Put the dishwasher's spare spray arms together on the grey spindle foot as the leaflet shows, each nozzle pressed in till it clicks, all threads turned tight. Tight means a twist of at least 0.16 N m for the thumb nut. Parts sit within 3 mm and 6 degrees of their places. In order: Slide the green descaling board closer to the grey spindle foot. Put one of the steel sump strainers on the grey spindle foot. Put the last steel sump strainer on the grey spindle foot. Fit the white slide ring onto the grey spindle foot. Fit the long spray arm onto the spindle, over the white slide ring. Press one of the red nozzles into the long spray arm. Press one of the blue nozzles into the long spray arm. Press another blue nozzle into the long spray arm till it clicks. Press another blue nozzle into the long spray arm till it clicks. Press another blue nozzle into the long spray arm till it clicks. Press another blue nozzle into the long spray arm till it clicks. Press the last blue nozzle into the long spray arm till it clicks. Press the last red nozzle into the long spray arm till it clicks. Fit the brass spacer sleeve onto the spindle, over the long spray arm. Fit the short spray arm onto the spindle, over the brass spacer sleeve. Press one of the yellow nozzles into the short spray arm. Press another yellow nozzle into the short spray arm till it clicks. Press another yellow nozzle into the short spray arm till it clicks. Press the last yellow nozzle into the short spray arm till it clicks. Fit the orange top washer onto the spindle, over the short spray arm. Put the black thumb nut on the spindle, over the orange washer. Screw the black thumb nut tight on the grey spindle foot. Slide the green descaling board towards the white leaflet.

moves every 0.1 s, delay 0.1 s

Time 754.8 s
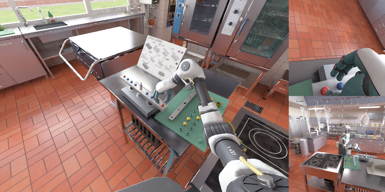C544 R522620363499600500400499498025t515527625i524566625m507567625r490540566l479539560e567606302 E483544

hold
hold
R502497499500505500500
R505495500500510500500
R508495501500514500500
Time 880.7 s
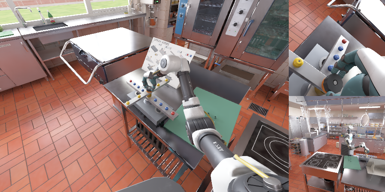C544 R504615385500600501425500566033t515524624i524573626m506573626r490543556l478541551e550605309 E483544

R499499499500449500500t500497500i500501500m500501500r500500501l500500501
R498499499500450500500r500498504l500499503
R498498499500457500500r500499504
R500498499500464500500r500498507l501498506
R500498498500469500500t501503500i500496500m500496500r500499507l501499506
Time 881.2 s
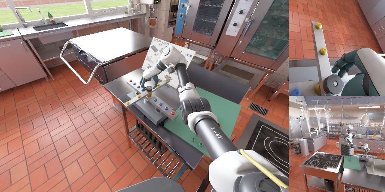C544 R504615385500600500401500486040t514520624i524575625m506575626r490541559l478541553e543588320 E483544

R500499498501479500500t501505500i500495500m500494500l501499505
R499499498501490500500i500495500
Rt500504500i500495500m500495500
Ri499498500m500498499
R499499498t501511498i499495499m500495498r500500498l500500498
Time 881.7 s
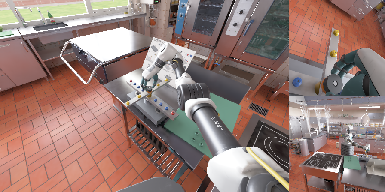C544 R504615385499600501410500456032t515523624i524570626m506570626r490540566l479539559e539575324 E483544

R499499498500501499500t501518495i499492497m500492496r500500497
R500499498500510499500i499492498l501500497
R500499498500522500500t501518495i499491498m500490497r500500497l501501497
R500498498500530500500r500500497
R499498498500536500500l500500498
R500499498500544500500r500500497l500500498
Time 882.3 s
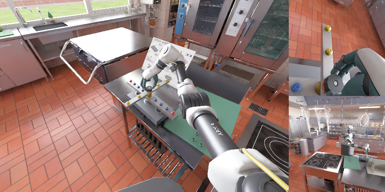C544 R504615385500600500401500487029t515525624i524568625m506569625r490540561l479540555e544590319 E483544

R500499498501549500500
R500499498500550500500r500501497l500501498
R500499498500550500500
R500498498500550500500
R500498498500539500500t503517496r499501498l500501499
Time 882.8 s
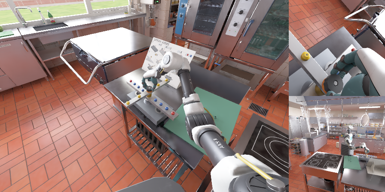C544 R504615385500600500419500559028t515525624i524569625m506570625r490541558l479540553e550604310 E483544

R500498498500520500500
hold
Rr500502499l500501499
hold
Rt501512497i499493498m500492497r500501500
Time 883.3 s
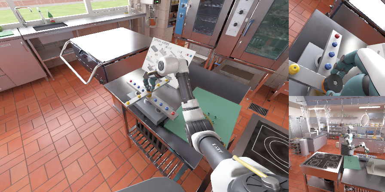C544 R504615385500600500445499583028t516526624i524569625m506570625r490543556l478542551e550608306 E483544

Rt500503499i500498499m500498499r500499500l500499501
R500497498500495500500t500499500i500501500m500501500
R500497498500478500500t500496500i500503500m500503500r500499500
R500498499500460499500t500494500i500505500m500505500r500499501
R500498500500451499500t499494500i499504500r500499502l501498503
R499498500500449500500r500499506
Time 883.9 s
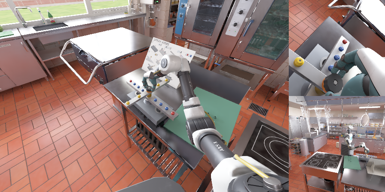C544 R504615385500600501418500558038t516521624i525574625m506575626r490541557l478541552e550602311 E483544

R498498499500449500500t500499500i499500500m500500499r500499505l501499506
R498498499500452500500m500499500
R498498499500458500500m500499500r500500502
R499498499500464500500r500500502l500500502
R499498498500469500500t500504500i500495500m500495500r500500504
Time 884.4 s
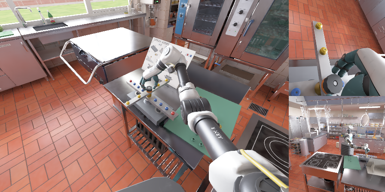C544 R504615385500600500402500479041t515519624i523575625m506575625r490540563l478540558e542583322 E483544

R500498498500480500500m500495500
Rt500504500i500495500m500495500
Rt500503500i500495500m500495500
R500499498501500500500t500503500i500499500m500499500
Rt500502500i500498499m500498499
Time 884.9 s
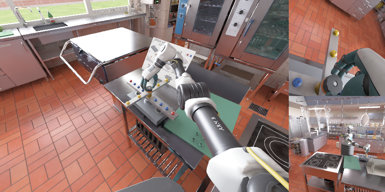C544 R504615385500600500410500457032t515523624i524570626m506570626r490540566l478539559e539575324 E483544

R500499498500501500500t500509498i499495498m500495498r500500498l501500498
R500499498500511499500t501516496i499491498m500491497r500500497
R500499498500523499500t501517496i499491498l501501497
R500498498500531500500t501517496i499490498m500490497r500500497
R500498498500538501500r500500497l501500498
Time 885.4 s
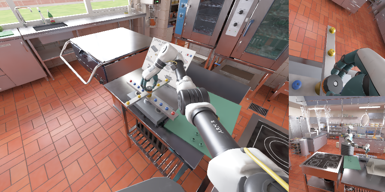C544 R504615385500600500403500476029t515525624i524569625m506570625r490540563l479540557e543586320 E483544

R500499498500544500500t502516496r500500497l500500498
R500499498500549500500r500500497l500500498
R500498498500551500500
R500498499501551500500t507516496m499488496r500501497l500501498
R501498499501551500500
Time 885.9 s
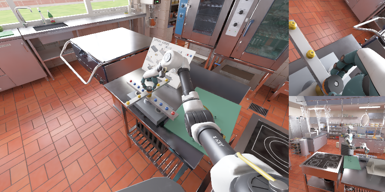C544 R504615385500600500415500553029t509526623i525568625m508571626r490540559l479540554e551604309 E483544

R501498499500537500500t512516496m498487496l500501498
R500498498500519500500r500501498l500501498
Rt515515496i497490497
hold
Rt516515496r499502499
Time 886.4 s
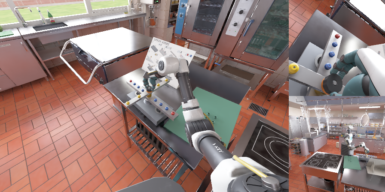C544 R504615385500600501444499583027t508527623i525568625m506569625r490542556l478542551e550608306 E483544

R499497497t511510499i498493499m500493498r500501500
Rt503502500i500498500m500498500r500499500
R499497497500496500500t500498500i500501500m500501500r500499500
R499497497500481500500t500496500i500503500m500503500
R499498498500466499500t501494500i500505499m500505499r500500501l500499501
R500498499500458499500t504494500i499505499m500504499r500498503l500498504
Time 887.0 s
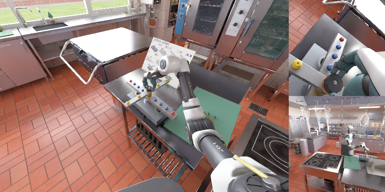C544 R504615385500600500430500572033t508524623i525572626m506573626r490542556l478542551e551607307 E483544

R500498500500458500500t505496501i499503500m500503499r500499506l500499503
R499498500500458500500t505498501r500499504l501499505
R498498499500462500500t504505501i499496500m500496500r500500507l501499506
R498498499500477501500m500490500
R499499498500492500500i500495500m500494500
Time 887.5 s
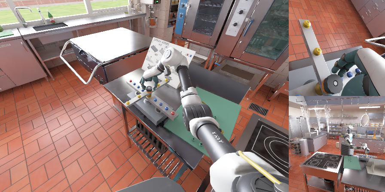C544 R504615385500600500400500508035t515522625i524573625m506572625r490540565l479539559e546594316 E483544

Rt500499500i500496500m500495500
R500499498t500499500i500496500m500501500
Rt500502500i500501500m500499500
R500499499500505500500t501511498i499497499m500496498r500500499l500500499
R500499499500520500500t501517496i499494499m500492498r500500497l500500497
